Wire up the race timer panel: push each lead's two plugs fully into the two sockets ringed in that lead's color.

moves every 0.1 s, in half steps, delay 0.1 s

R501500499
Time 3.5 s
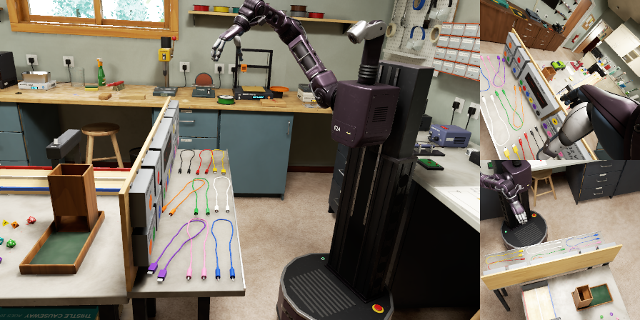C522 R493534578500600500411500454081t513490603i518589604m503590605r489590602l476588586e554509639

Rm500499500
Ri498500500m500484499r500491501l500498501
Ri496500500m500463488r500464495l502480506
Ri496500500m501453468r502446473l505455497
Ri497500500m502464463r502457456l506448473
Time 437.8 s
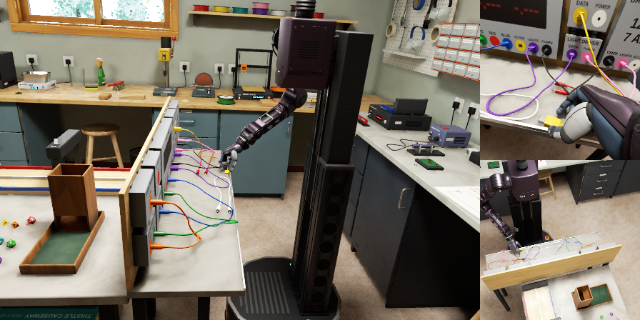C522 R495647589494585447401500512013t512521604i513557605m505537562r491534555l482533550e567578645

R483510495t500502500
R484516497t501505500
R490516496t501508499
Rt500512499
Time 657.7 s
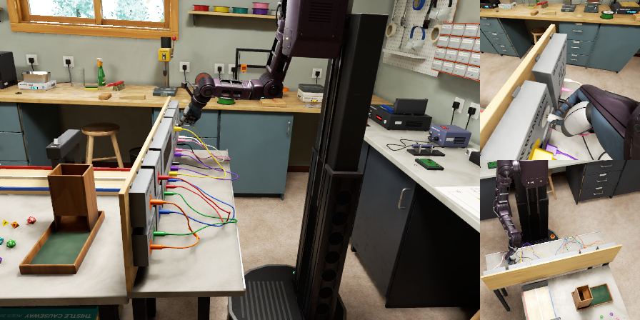C522 R445604602444577469502538592000t513531604i513551606m506538553r492536547l481535543e535561610

R488500495499498501500
hold
hold
hold
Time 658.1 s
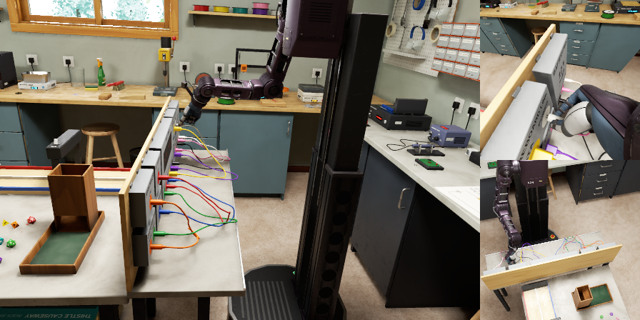C522 R445604602444576469501539592000t513532604i513551606m506538553r492536547l481535543e535561610

R491500495t503509497i501488496
R496500496t500499500i500499500
R497500497t500498500i500502500
Rt500496500i500504500
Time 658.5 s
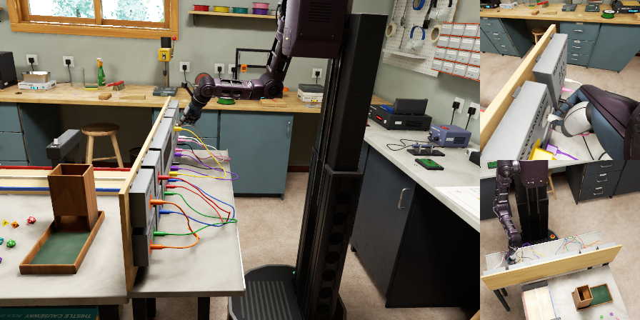C522 R445604602443576468501539592002t512530605i513552607m506538553r492536547l481535543e535561610

R501500499t501492500i500507499m500500502r500500501l500500501
R504500498m500500503r500497503l501498504
R510502501500498500500t500495500i500502499m500500504r500498505l501499503
R514504502500496503500t500499500m500500505r500499503l501498504
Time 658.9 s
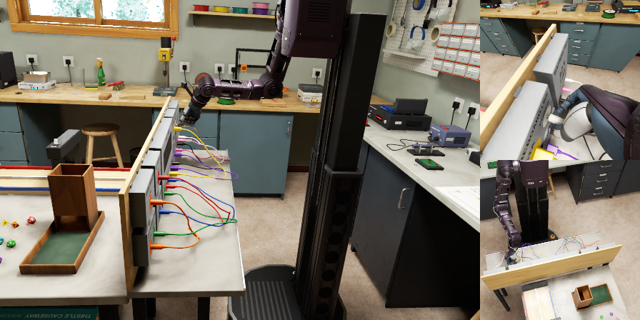C522 R445604602443576468500539592013t513523605i513558606m506538555r492534549l481534545e535561610

R519506503500492503500i500498500m500500505r500500502l501499503
R521506503500490503500m500500503r500501503
R521506503500490503500
R519504503500492503500m500500501r500500503l500500502
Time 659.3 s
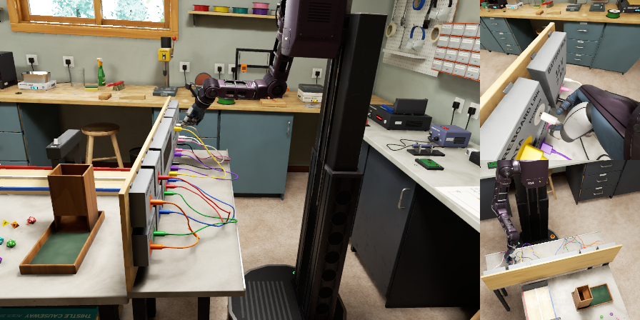C522 R449605603444575465495539592012t513523605i513557606m506538560r492534553l482533549e539561613

R510502501
Rl500500501
R500500497m499500501
hold
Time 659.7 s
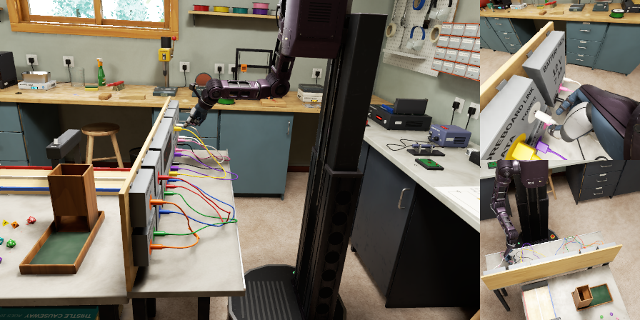C522 R450605603444575464492539592012t513523605i513556606m506537561r492534555l482533550e542561615

hold
R499498492t500505500i500494500m500499501
R498496487e496498502
Rt500505500i501494500
Rt500505500i501493500
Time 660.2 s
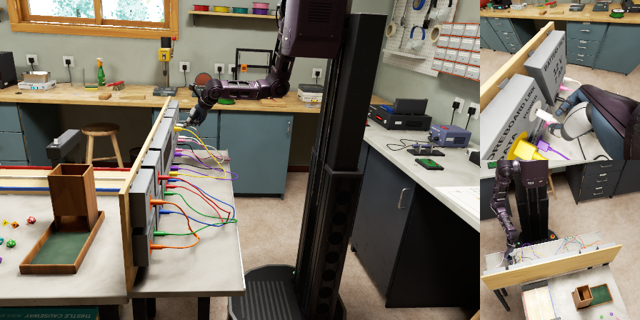C522 R450605602444575464492539592006t513526605i513552606m505537562r492534555l482533550e542561614

R501500499t500505500i501494500
Rt500505500i501493500
Ri500498499
Rt500505498i501493497
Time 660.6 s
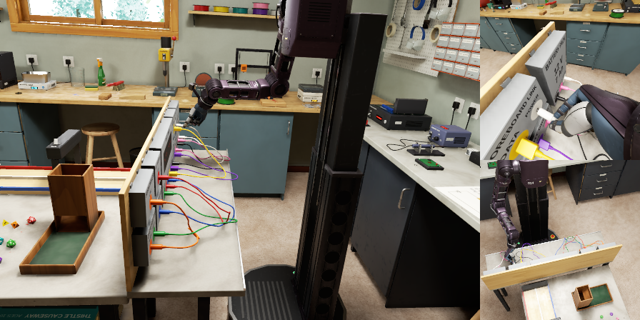C522 R450605602444575464492539592000t513530605i514547607m505536562r492534555l482533550e542560615

Rt501513496i502486495m500500498r500500498l500500498
Rt501518494i503483493m500500497l501500498
R499498499t501518494r500500498
R497496500t501513496i502489496m500500497r500500498l501500498
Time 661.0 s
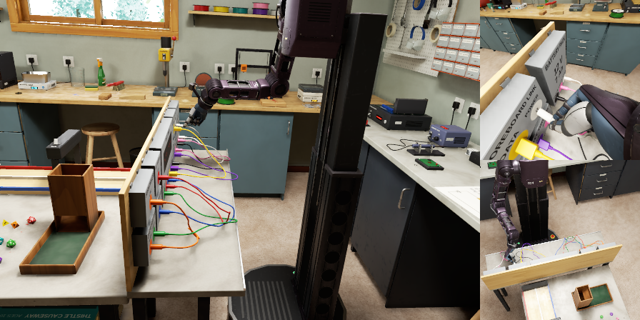C522 R450605602444575464492539592000t513530605i514543606m505537561r492534554l482533549e542560615

R493496502t501510497i502490497r500500498
R490496502t501511496i502489496m500500497r500500498l500500498
R489496501t501513496i502487495r500500498l500500498
R487498497t502515495i502487495m500500497r500500498
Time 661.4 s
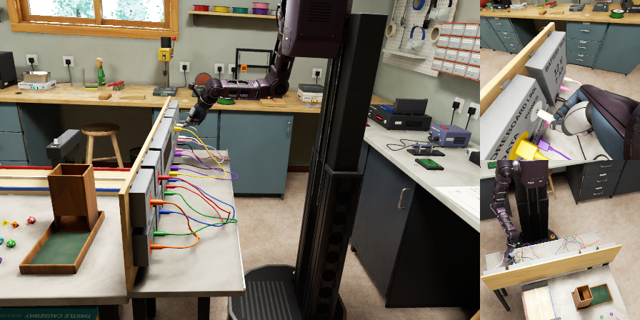C522 R450605602444575464492539592000t512530605i514544606m505537557r492534551l483533547e541560615

Rt503517494i503486494r500500498l500500498
R488498495t503519494i503485494m500500498r500501498
Rt503520493i503482492m500501498l500501498
hold
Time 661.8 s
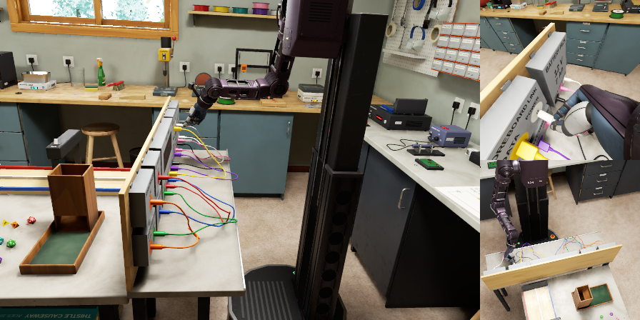C522 R450604602445575464492539592000t511530605i514544606m505537555r492534549l482533545e541560615

Rt503514496i503486495r499501499
Rt502511497i501489496m500500501r499501500l500501501
Rm500500502r500500501
hold
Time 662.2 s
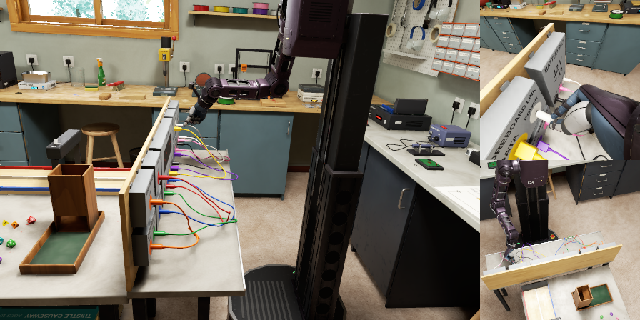C522 R450604603444575464492539592000t513529606i519541605m505538553r491535548l482534543e541560615

Rt502514496i501491496m500499502r500499502l500500501
hold
Rt503513497i502492497m500500502l500500501
R496502499t502506498i500497499m500500503r500500502l501499502
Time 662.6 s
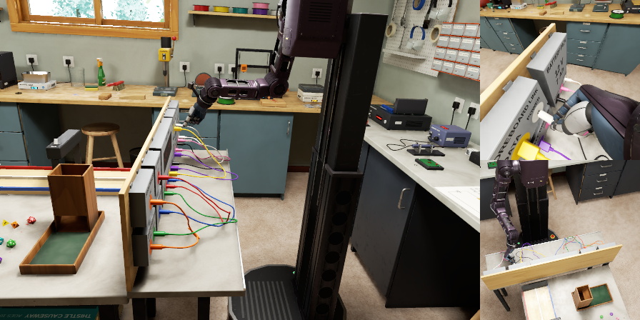C522 R449604602444575464492539592000t511531605i514542605m505537556r492535550l482534545e540560615

R499500501t502498499i499506500m500500505r500498503l501499503
R499500501t501494499i498510500m500500505r500498503l500499502
R501500501t501492499i499511499r500499503
Ri499509500l500500501
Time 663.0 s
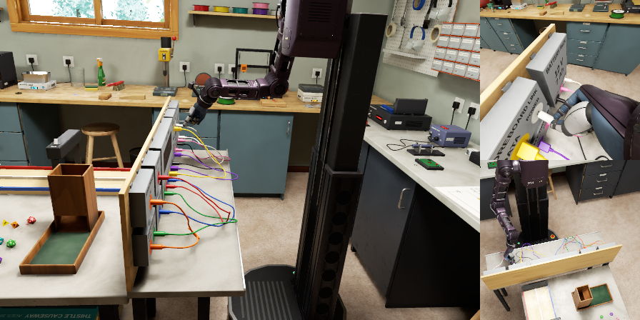C522 R449604603444575464492539592000t513530605i513547605m505537561r492533553l482533548e541560615

R507500498t500498500i500503500
R510502498r500501501l500500501
R510502498l500500501
R507502498
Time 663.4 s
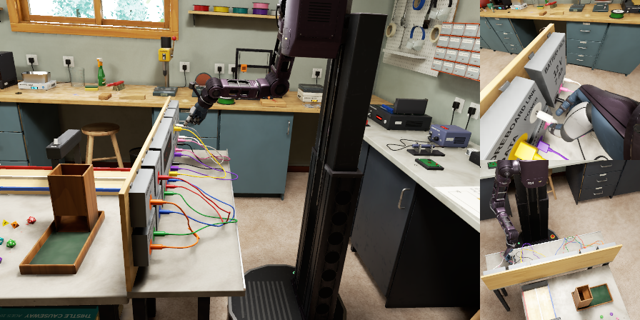C522 R450604603444575464492539592008t513525604i513554605m505537562r492533555l482533548e542560615

hold
Rl501500501
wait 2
R497504495t500505500i500496500
R492506491
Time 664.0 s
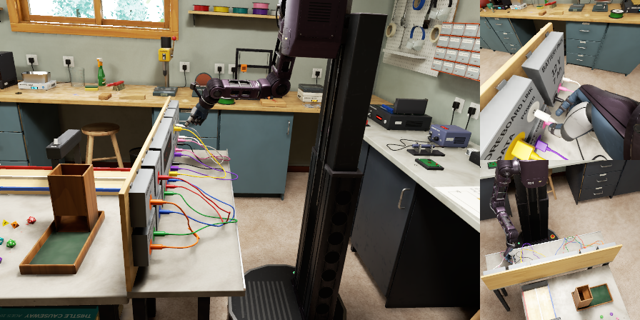C522 R451605603444575464492539592008t513525604i513554605m505537562r492534555l482533550e543560616

Rt500505500i500496500
Rt500505500i500495500
R499500499t500504500
Rt500504500i501495500
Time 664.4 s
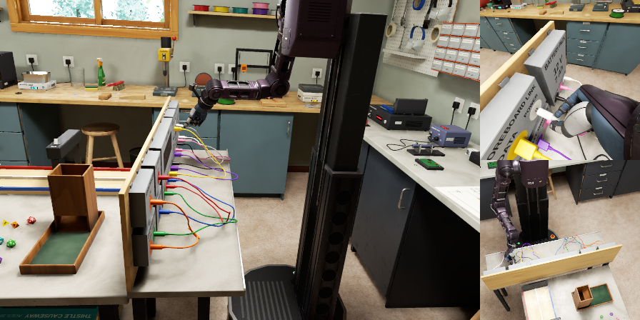C522 R450606602444575464492539592000t513531605i513549605m505537562r492534555l482533550e542560614

Rt500503499i500497499
Rt501510497i502490497m500500499r500500499l500500499
R500500497t502516494i503484494m500500497r500500497l500500498
Rt502517493i503483493
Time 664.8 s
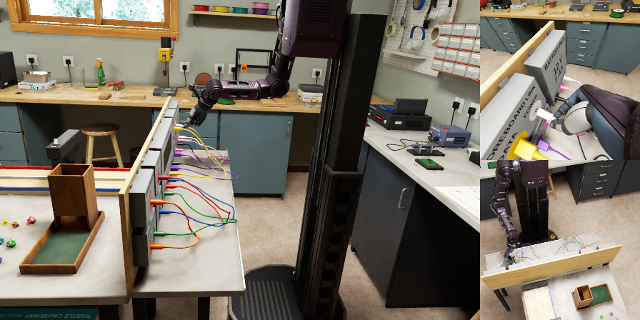C522 R450606602444575464492539592000t512532605i513547606m505537562r492534555l482533550e542560615

R499496499m500500497l500500498
R497494500t501515495i501485494m500500497r500500498l501500498
R494494500t500508498i499491497r500500498
R492494501m500500497r500500498l500500498
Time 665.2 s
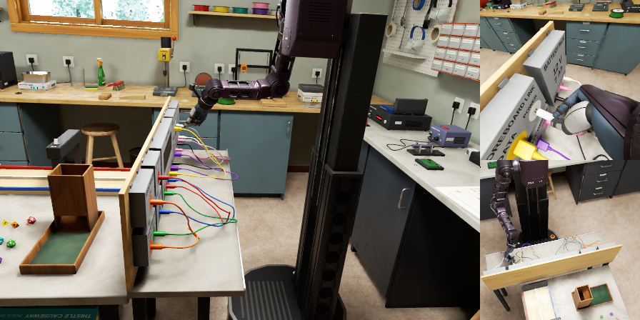C522 R451605602444575464492539592000t513534604i516546606m505537558r492534552l482533547e542560615

R490494499
R491496498t502509497m501500500r500501499
hold
R494500498m500500501l500500501
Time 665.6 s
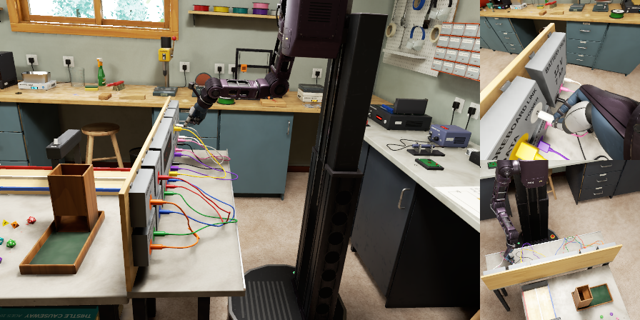C522 R450604603444575464492539592000t511536604i514544605m505537555r492534550l482533545e541560615

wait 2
Rt502508497i501491497
Rt502509497i502490496l500501499
R496500496t502510497i502489496m500500499r500501499
Rt502511496i502488495
Rt503512495i502487495m500500498r500501498l501500499
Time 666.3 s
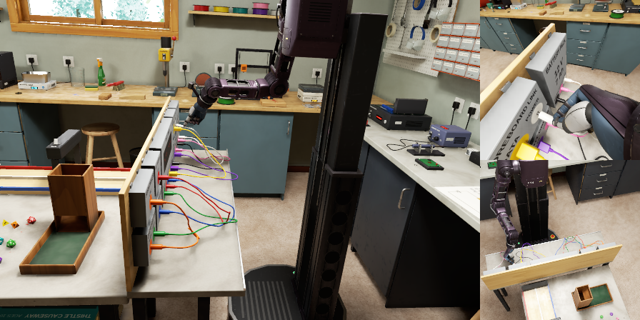C522 R449604603444575464492539592000t511536604i514544605m505537556r492535550l482534545e541560615

Rt503514494i503486494l500500498
Ri503485493m500501498l500500499
Rt503510496i502489495m500501500
R500500497t503500499i500499498m500499504r500499503l500500501
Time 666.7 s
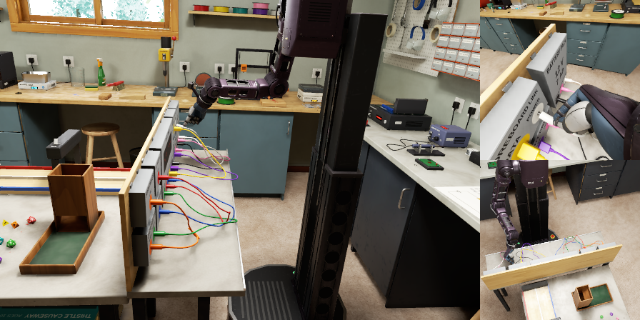C522 R449604603444575464492539592000t510537604i514543605m505537554r492536548l482534544e541560615

R501500499t503491500i499508500m500498507l501499505
R503500500t503489501i499509501m500499504r500499506l500499503
R503502500t501491501i499508501m500500502
R504502498m500500502r500499504l500500501
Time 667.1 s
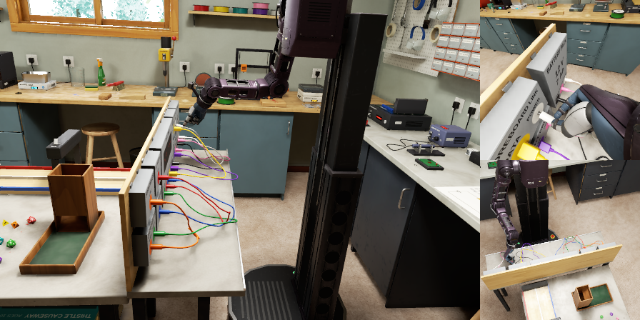C522 R449604603444575464492539592000t513530604i513549605m505536560r492534552l482533547e541560615

R504506496t500498500m500500502r500500502
R504508493m500500502
R504510493l501500502
R504508493
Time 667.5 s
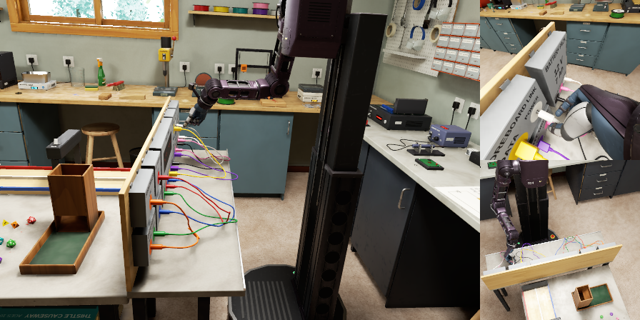C522 R450605602444575464492539592006t513526604i513553605m505536562r492534556l482533548e542560614

Rl500500501
hold
R499500499
hold
hold
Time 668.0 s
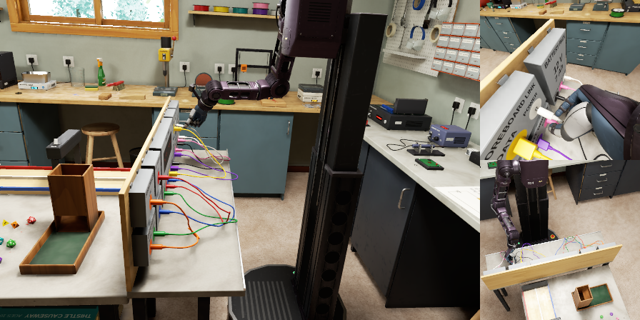C522 R450607602444575464492539592007t513526604i513553605m505536562r492534556l482533550e542561614

hold
R500498497t500504500i501495500
R501496499
R500496500t500504500i501495500
Rt500504500i500495500
Rt500504500i500495500
